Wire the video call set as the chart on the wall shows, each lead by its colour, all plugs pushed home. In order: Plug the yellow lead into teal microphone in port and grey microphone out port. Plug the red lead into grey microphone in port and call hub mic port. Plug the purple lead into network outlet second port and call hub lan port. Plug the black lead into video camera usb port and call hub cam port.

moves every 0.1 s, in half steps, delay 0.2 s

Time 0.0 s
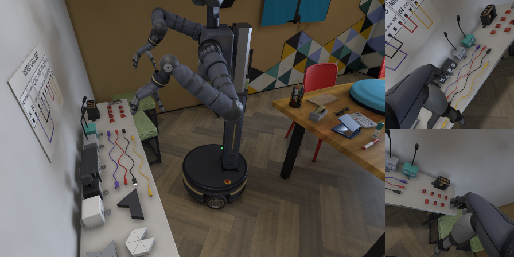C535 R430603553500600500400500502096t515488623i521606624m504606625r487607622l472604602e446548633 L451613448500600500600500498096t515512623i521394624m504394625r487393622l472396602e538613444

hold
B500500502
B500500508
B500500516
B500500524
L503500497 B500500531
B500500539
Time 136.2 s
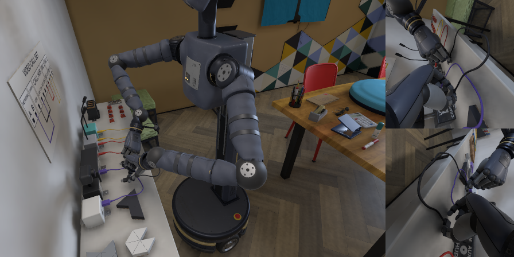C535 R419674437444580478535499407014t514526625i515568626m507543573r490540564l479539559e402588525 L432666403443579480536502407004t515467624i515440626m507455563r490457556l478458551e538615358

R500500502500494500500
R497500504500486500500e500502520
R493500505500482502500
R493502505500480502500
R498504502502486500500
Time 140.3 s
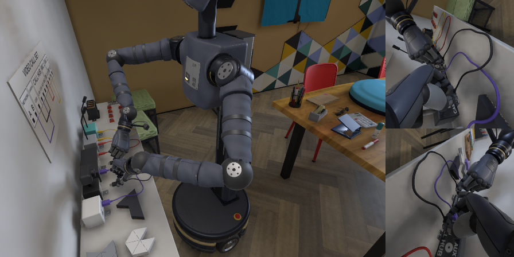C535 R406667429444579476538498407004t515534625i516562626m507545563r490543556l478541551e401581523 L419667398445582482534502406004t515467624i515440626m507455563r490457556l478458551e526616359

R483500493 L483500493
R489500496 L489500496
hold
L498498500
R500498500
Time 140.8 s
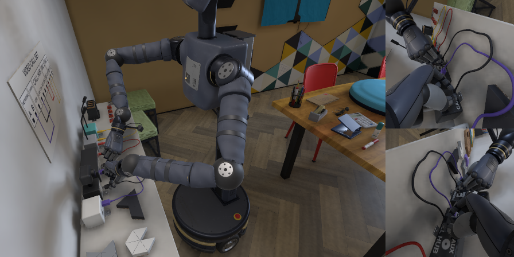C535 R402667427444580476537498407004t515534625i516562626m507545563r490543556l478541551e401580522 L415667396445582482534502406004t515467624i515440626m507455563r490457556l478458551e522617360

hold
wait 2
R498500500 L498500498i502510497
R494500499 L496500497500498500500
R492500499 L492500497
R492500497
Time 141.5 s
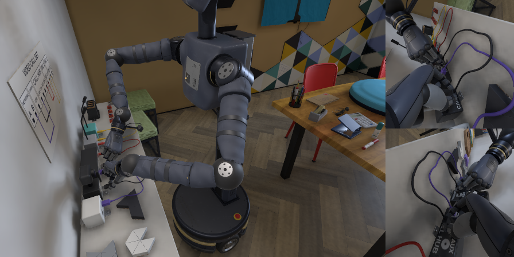C535 R402667427444580476537498407004t515534625i516562626m507545563r490543556l478541551e401580522 L414667395445582482535502406004t515467624i516440626m507455563r490457556l478458551e522617360

L496500499502500502500
R498498500 L498498498
R498498502 L499498496500500500500
L496498497
R498498500 L496498501t501487496i501513496
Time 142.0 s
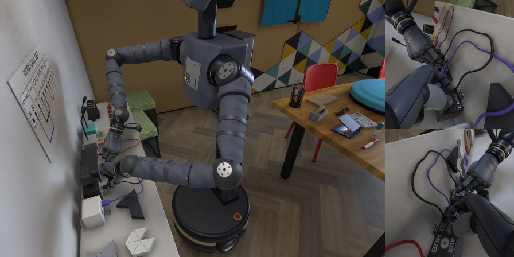C535 R401667426444579476537498407004t515534625i516562626m507545563r490543556l478541551e401580522 L414667395445581482535503406004t516467624i516440626m507455563r490457556l478458551e522617360

R499500496 L496500501t502485495i502515495
R499502496 L496502501t502483494i502517494
R496506497 L494504499t502481493i503518493
L494506497t501480493i503521492
R494502501t500512496i502488496l500501499 L495502495t501479493
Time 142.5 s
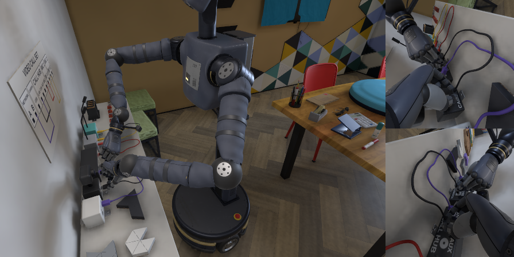C535 R400667426444580476537498407004t516534625i516562626m507545563r490543556l478541551e401580521 L413667395445582482535503406004t517466624i516440626m507455563r490457556l478458551e521617360

R494498501t500514495i502486495 L495500495
R492498499t500516494i502484494 L493498495t501480493
R490498498t500518494i502482494 L491498494
R490502498t501520493i503480493 L491502492
R488506498i504479492 L491506492
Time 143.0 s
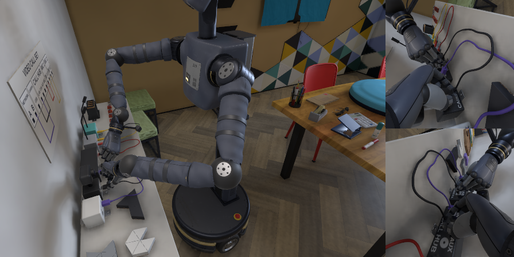C535 R400667426444580476537498407003t516535624i516561626m507545563r490543556l478542551e401580522 L413667395445582482535503406003t517466624i515440626m507455563r490457556l478458551e520617360

R488506498 L489504492
R488502498
Lt499480492i504522491
L489502492
hold
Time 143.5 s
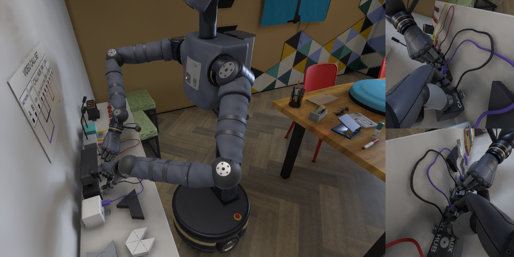C535 R400667426444580476537498407003t516535624i518561626m507545563r490543556l478542550e401580522 L413667395445582483535503406003t518466624i515440626m507455563r490457556l478458551e520617360

hold
R486504497t501524491i502475490 L489504492t499476490i505525489
R484506497t502532484i504467483l500500501 L488506490t501467484i507533483
R484508497t503533484i504466482 L486508489t501466483i507534482
R482506499 L486506487i507535482
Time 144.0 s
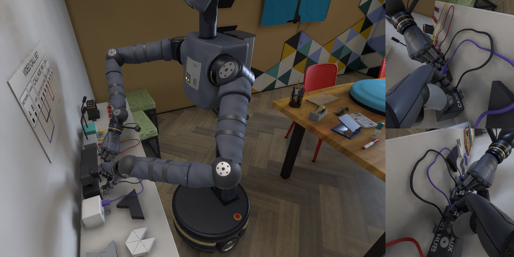C535 R399667426445580476537498407002t516536624i518561626m507545563r490543556l478542551e401580522 L413667395445582483535503406003t517465624i515440626m507455563r490457556l478458551e520617360

R480500498l501500500 L486498487t501467484
R478494498 L486492487
R481494494 L483494491
R481500492 L483500493
R483510493 L485510493
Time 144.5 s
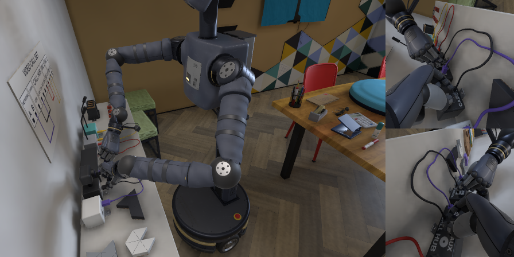C535 R399666426445580476538498407002t517536624i517561626m507545563r490543556l478542551e401580522 L412666394445582483534503406002t517465624i516440626m507455563r490457556l478458551e520617360

R482516497 L485516491
R482514501 L486514489
R479508502 L486506485
R480498500 L486496485
R480492500 L486492487
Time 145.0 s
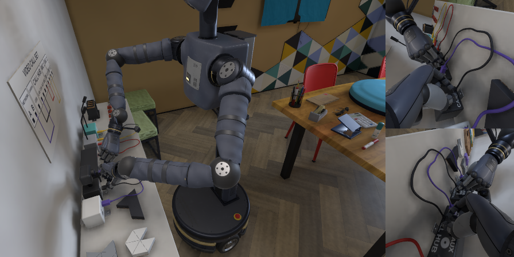C535 R399668426445580476538498407002t517536624i516561626m507545563r490543556l478542551e401581522 L412668394445582483534503406002t517464624i516439626m507455563r490457556l478458551e520618361

R480494496 L485494491
R483500495 L485498493
R482506497 L485504493
R482508499 L486508489
R480508498 Lt499467484i506536481
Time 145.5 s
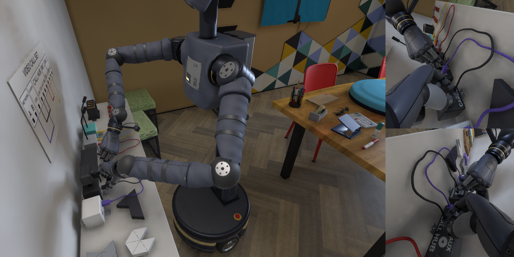C535 R399667426445580476538498407002t517536624i516561626m507545563r490543556l478542551e401580521 L412667394445582483535503406002t517465624i516440626m507455563r490457556l478458551e519617361

hold
Rt501533484i506465482
hold
hold
R480506498 L487506494
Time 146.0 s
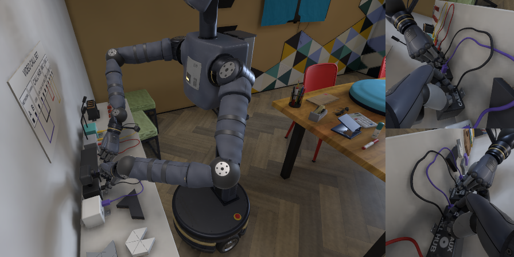C535 R399667426445580476538498407002t517536624i516561626m507545563r490543556l478542551e401580522 L412667394445582483535503406002t516465624i517440626m507455563r490457556l478458551e519617361

R480508498 L487508494
R478508500 L487508492
hold
R477500502 L487500492
R478492500 L487494492
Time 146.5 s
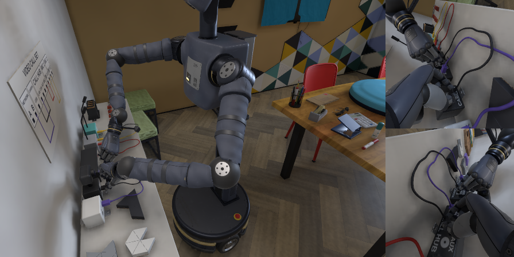C535 R399668426445580476538498407002t516536624i516561626m507545563r490543556l478542551e401581522 L412667394445582483535503406002t516465624i517440626m507455563r490457556l478458551e519618361

R478492496 L485494493
R479498494 L484498497
R481510494e501504492 L484506497
R478518496e501508492 L487516495
R478516500 L487514492
